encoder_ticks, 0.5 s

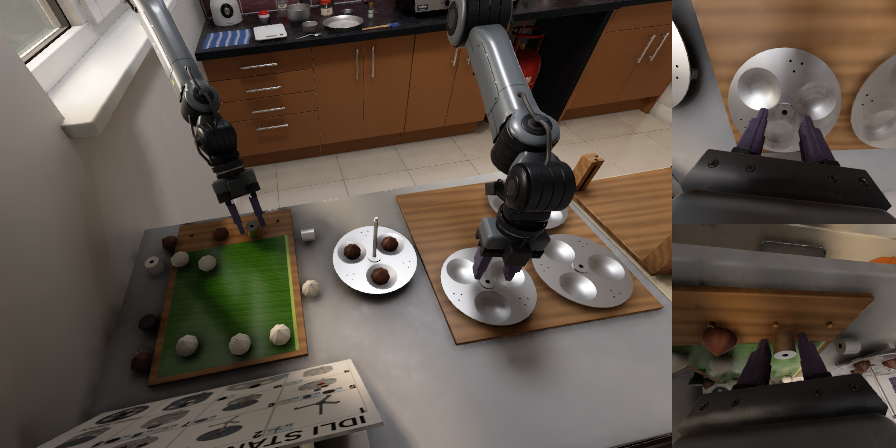R joints -41 28 -18 96 3 -17 18, 205 -269 35, 53 14 -84, -25 97 0, 39. L joints 11 -1 -8 65 -4 -75 -4, 470 186 64, 0 0 -100, 29 96 0, 45. Torso joints 719. Base. Camera 755 -148 587, -67 10 -74, 20 98 -5
1583,2365,1845,3136,2077,1859,2252,39,2168,2042,1954,2785,2000,1192,1999,45,719,0,0,2048

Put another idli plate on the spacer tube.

1571,2372,1850,3163,2078,1846,2255,16,2168,2042,1954,2785,2000,1192,1999,45,719,0,0,2048
